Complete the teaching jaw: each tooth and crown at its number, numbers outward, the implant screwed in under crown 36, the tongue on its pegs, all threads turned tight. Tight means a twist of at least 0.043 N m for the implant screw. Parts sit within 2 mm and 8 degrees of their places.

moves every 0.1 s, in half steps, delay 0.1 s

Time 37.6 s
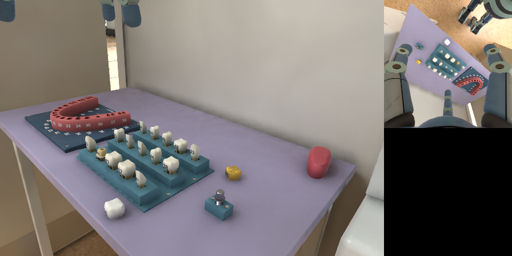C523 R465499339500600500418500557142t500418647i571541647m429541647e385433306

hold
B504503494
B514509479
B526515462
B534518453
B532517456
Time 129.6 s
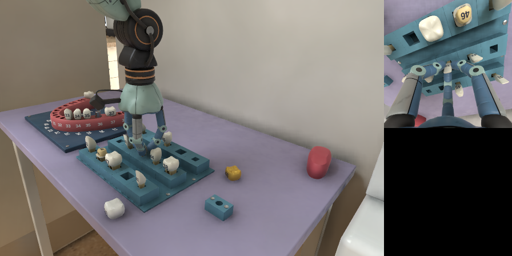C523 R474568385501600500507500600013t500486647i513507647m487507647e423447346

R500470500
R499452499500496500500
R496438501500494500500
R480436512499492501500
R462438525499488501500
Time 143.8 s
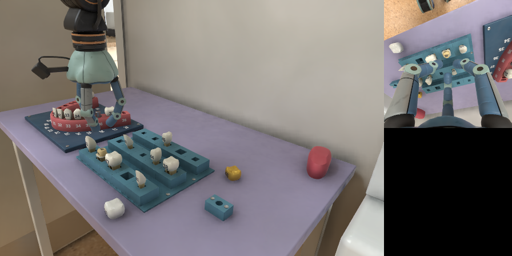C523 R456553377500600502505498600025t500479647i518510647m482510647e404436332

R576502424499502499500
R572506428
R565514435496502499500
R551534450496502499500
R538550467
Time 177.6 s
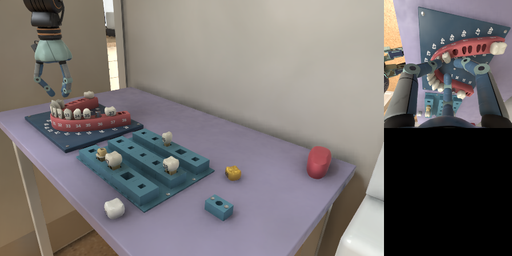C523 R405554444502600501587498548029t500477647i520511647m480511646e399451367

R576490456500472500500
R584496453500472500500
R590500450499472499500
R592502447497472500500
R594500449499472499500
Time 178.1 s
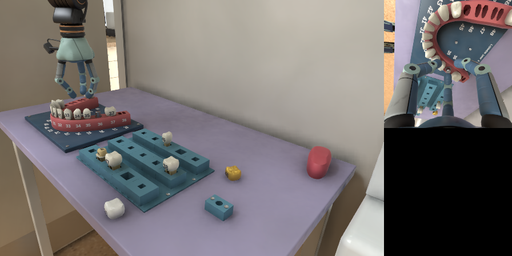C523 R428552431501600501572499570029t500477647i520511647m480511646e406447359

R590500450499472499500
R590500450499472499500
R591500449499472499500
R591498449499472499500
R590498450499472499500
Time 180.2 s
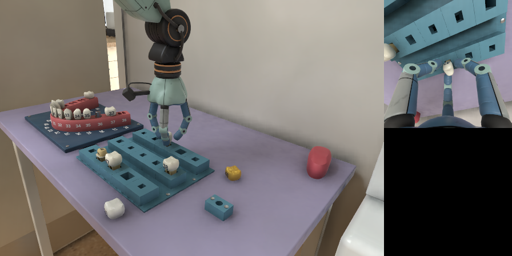C523 R487568399501600500510500600029t500477647i520511647m480511646e431456354

hold
R501500499t500505500i495497500m504498500
Rt500505500i495497500m504498500
Rt500501499i498499499m501500499
Rt500504498i494497497m505497498
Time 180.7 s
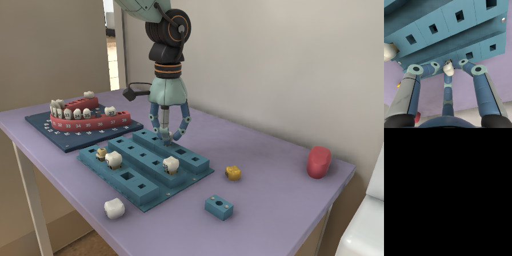C523 R487568398501600500510500600021t500482647i516509648m484510647e431456354

Rt500507496i490494494m509495495
Rt500507497i491495495
hold
hold
Rm507496497
hold
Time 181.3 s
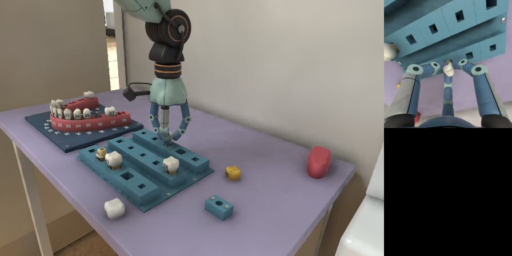C523 R487568398501600500510500600019t500483646i515508646m485509646e431456354

R500498500
R500486500
R500468500
R499450501500506500500
R496438504500512500500
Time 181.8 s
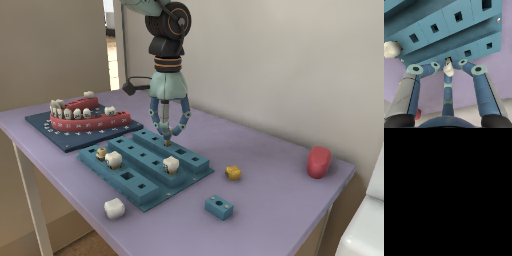C523 R487561398501600500512499599019t500483646i515508646m484509646e429454352

R479436513500518500500
R459440525500526500500
R437458539500530500500
R420480548499528501500
R413494553499528501500
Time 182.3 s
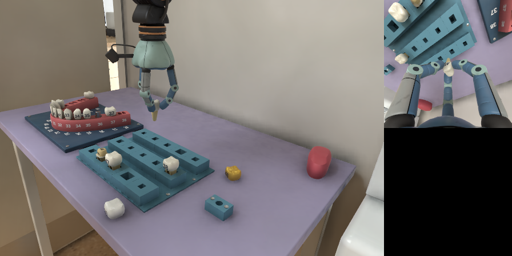C523 R474549406501600500534500594019t500483646i515508646m484509646e420448351

R409498557501528501500
R408502558501528501500
R408500558501528501500
R409500557501528501500
R408502556501528501500
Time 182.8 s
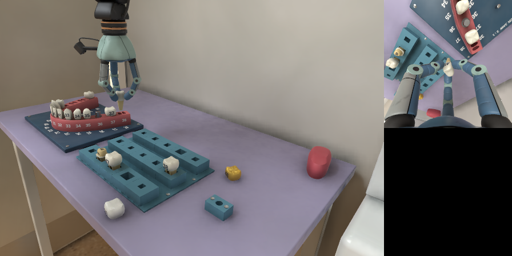C523 R449549422501600500558499582019t500483646i515508646m484509646e411447354

R409502557500528503500
R409500557500528503500m507495496
R409500557501530501500
R409500557501530501500
R409502557501528501500
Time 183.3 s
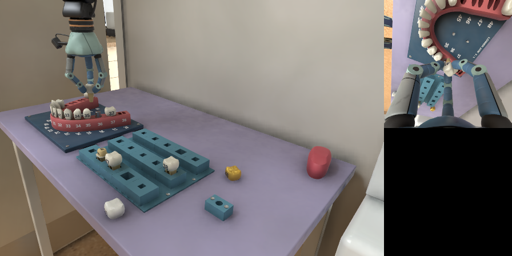C523 R424549437501600500578499563019t500483646i515508646m484509646e404449362

R413502555500528500500
R426500548500528500500
R437500539501528501500
R450500529501528501500
R462500522501526501500
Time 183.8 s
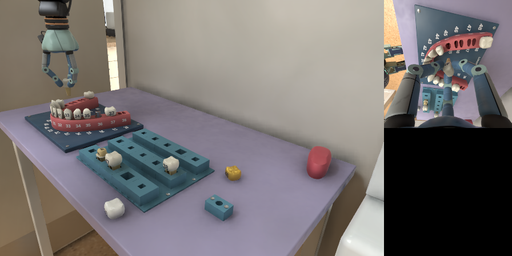C523 R405549449501600500592499540019t500483646i515508646m484509646e398453370

R480502512501516501500
hold
hold
hold
R500510503499502499500
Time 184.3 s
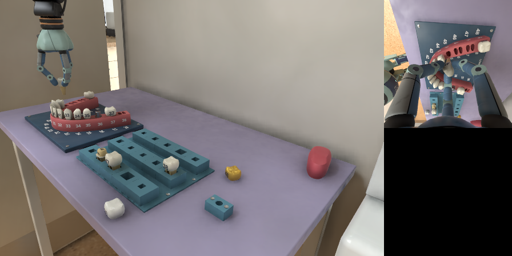C523 R402549451501600501594499533019t500483646i515508646m484509646e397454371

R499522504497506497500
R499532501496506496500
R500536500496504496500
R500536500
R500538500
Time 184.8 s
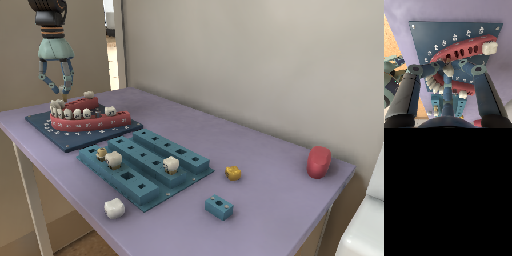C523 R402557451503600497595497530019t500483646i515508646m484509646e397457375

R500534500
R501528501
R501522501
R501516501
R500508500
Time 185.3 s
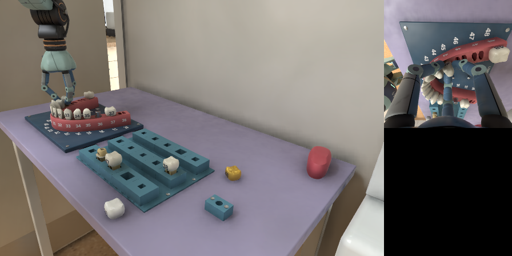C523 R402565452503600497595497530019t500483646i515508646m484509646e397460378

hold
Rt500504498i495497498m505497498
hold
Rt500503499i496498499m504498499
R500500503t500501499i498499499m501499499
R500498506t500499500i501500500m499500500
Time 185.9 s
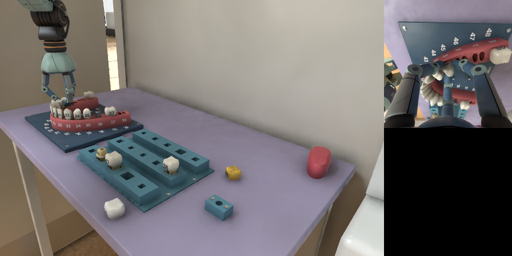C523 R402565452503600498595497530020t500482646i515509647m484509646e397460378

R501490504t500497500i503501500m497501500
R501480501t500497500i504502500m497502500
R500464500
R503454497t500498500i502502500m500501500
R514456480500488500500i502501500m500501500
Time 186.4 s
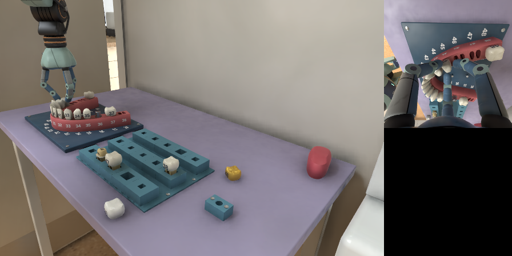C523 R402559452503600498595497530027t500479646i519510647m480510646e397458376

R528462460500474500500t500499500i501501500
R541476440500468500500
R551490427499466501500
R555498420499466501500
R558500417499466501500
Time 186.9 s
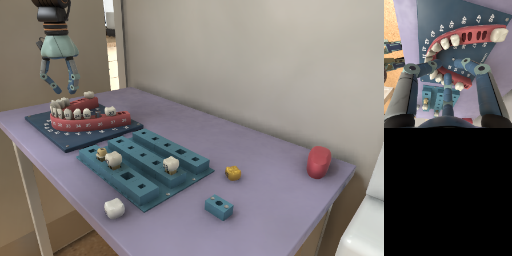C523 R412552438503600499585498553029t500478646i520511647m481511646e401448362

R558500414499466501500
R558500414499466501500
R558500414500464500500
R561500414500464500500
R561500414497466500500
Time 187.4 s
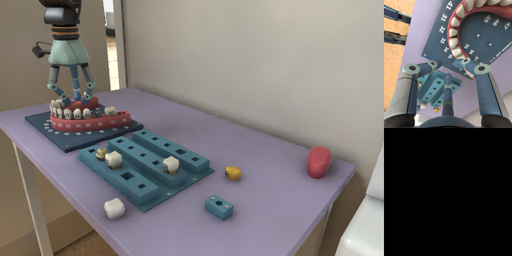C523 R428553414502600501563498578029t500478646i520511647m481511646e403440346

R559498415497466500500
R559498415500464500500
R556502415500466500500
R555508420497466500500
R550516431497466500500
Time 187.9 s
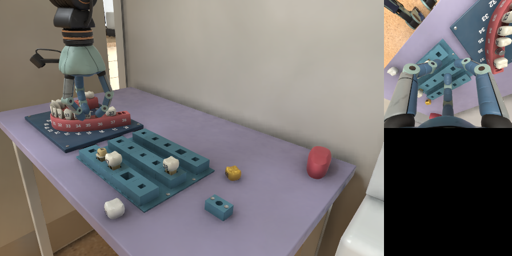C523 R444553391501600501535498594029t500478646i520511647m481511646e403437335

R539532446497464500500
R526546461499468499500
R515552481499480499500
R506548494
R500536500
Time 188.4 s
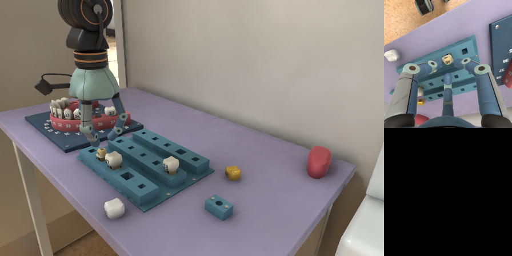C523 R452564380500600500509500600029t500478646i520511647m481511646e409439339

R499526501
hold
R500504500
hold
hold
Rt500504500i495497500m504498500
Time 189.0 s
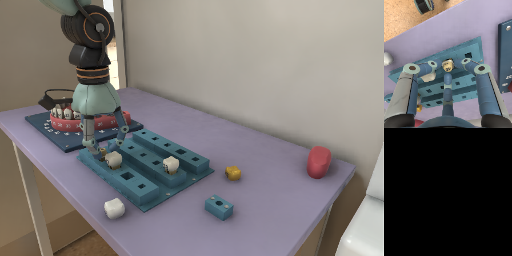C523 R452568380501600500509500600029t500478646i520511647m481511646e411440340

hold
Rt500504500m504498500
Rt500505500i495497500m504498500
Ri495497500m504498500
Rt500504500i495497500m504498500
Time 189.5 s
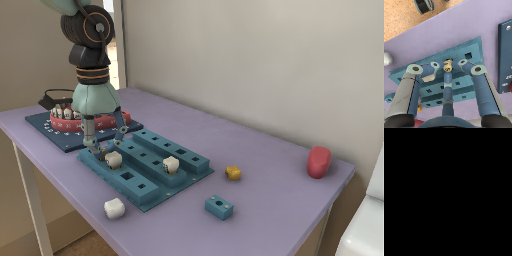C523 R452568380501600500510500600017t500484647i514508647m485508647e411440340

Rt500501500i498499499m501500500
Rt500504498i494497496m504497497
Rt500507496i490494494m509495495
hold
Rm508496496
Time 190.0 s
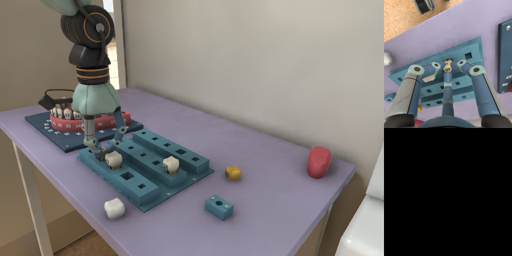C523 R452568380501600500510500600014t500485646i512507647m487508646e411440341

hold
hold
Ri491495496
R500492500
R500480500
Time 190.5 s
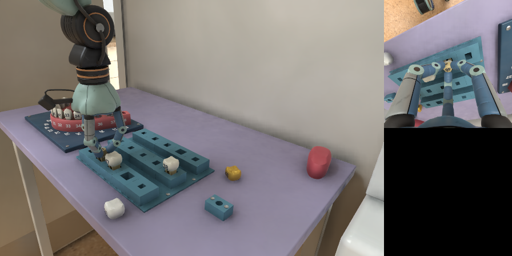C523 R452567380501600500510500600014t500485646i513507647m487508646e410440340

R500464500500502500500
R500450500500508500500
R495440509500516500500
R486434523500524500500
R474446542500528503500i491495495m507495496
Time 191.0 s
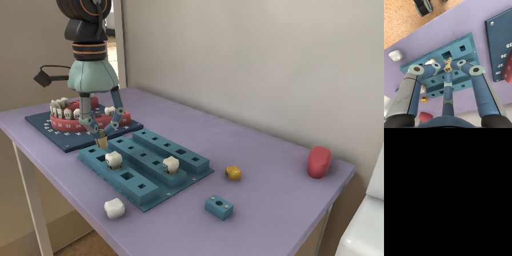C523 R450554382501600500521500598014t500485646i513507647m487508646e403437334

R464464563501532501500
R456484577500532500500
R449496584500530500500
R448500586501532501500
R449502587501532501500
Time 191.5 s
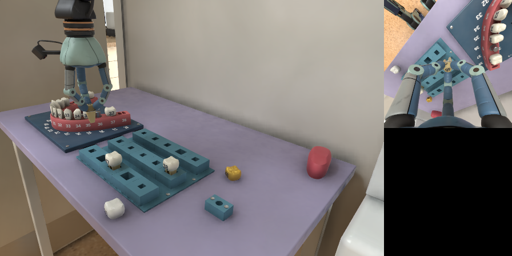C523 R438549402501600500548499587014t500484646i512507647m487508646e403438339

R448502589501532501500
R448502589501530501500
R449502587501530501500
R448502586501532501500
R447502587501532501500
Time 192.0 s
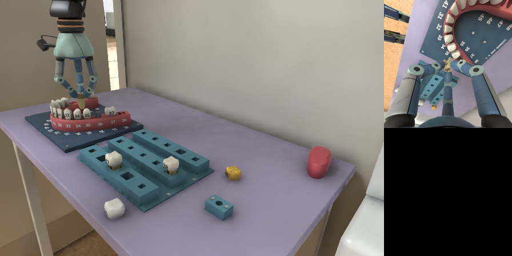C523 R424549426501600499572500569014t500484646i512507647m487508646e404444354

R448502589503532500500
R449500587503532500500
R452500582501530501500
R455502576501530501500
R462502566501532501500m506495497
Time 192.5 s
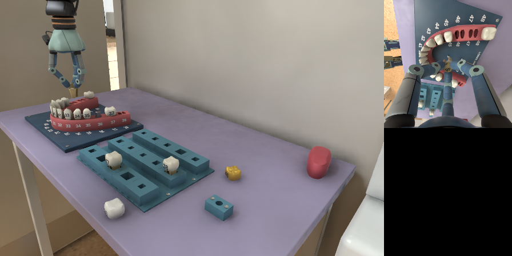C523 R411549449501600499589499545014t500484646i512507647m487508646e400453370

R468500553503532500500
R477500539503530500500
R484500526501524501500
hold
hold
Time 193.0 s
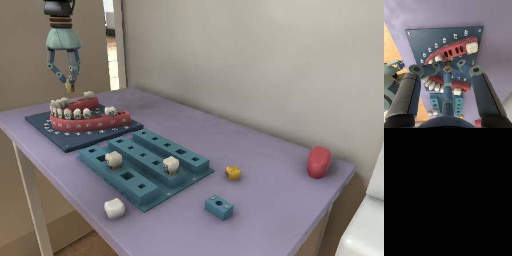C523 R405549458500600500597500523014t500484646i512507647m486507646e398459377

hold
R501512501499504499500
R500524503497508497500
R500532503497508497500
R500536500500508497500
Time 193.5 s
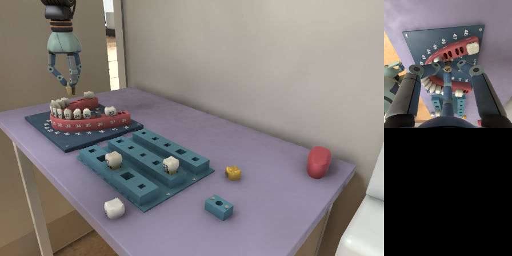C523 R405553459502600499598499519014t500484646i512507647m486507646e398461379

R500536500500504497500i492494495m507495496
R500536500
R500534500
R500530500
R500522500
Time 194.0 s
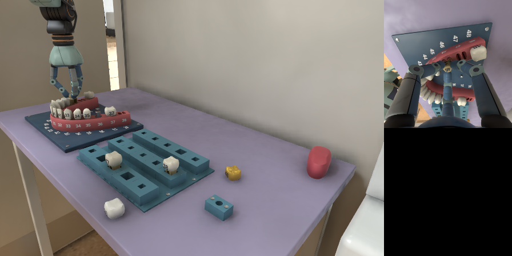C523 R405563459503600498598497517014t500484646i512506646m487507646e398464382

R500516500
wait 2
R500500500
hold
Rt500498500i502501500m498501500
hold
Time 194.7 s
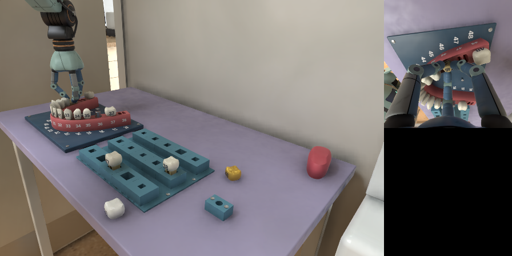C523 R405565459503600499598497517015t500484646i513507647m486507646e398464382

Rt500497500
Rt500497500i502501500m498501500
hold
Rt500497500i502501500m498501500
Rt500496500i502502499m498502499
Ri502502500m498502500
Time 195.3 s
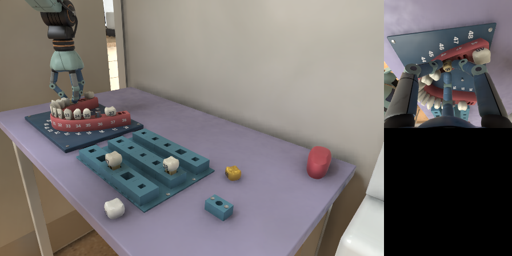C523 R405565459503600499598497517023t500478646i516508646m483509646e398464382

Ri502502500m498502500
Rt500499500i503502500m498502500
Rm498501500
Ri503502500m497501500
Rm497501500
R500498500m495503500
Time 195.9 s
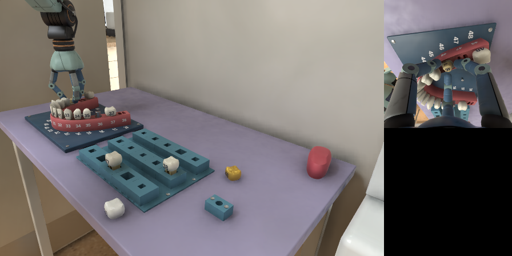C523 R405565459503600499598497517031t500476646i520511646m480511646e398464382

R500486500i501501500
R501470499m495503500
R503454494499496501500m495503501
R507448487499492501500m494503501
R521458467500480500500m494503501
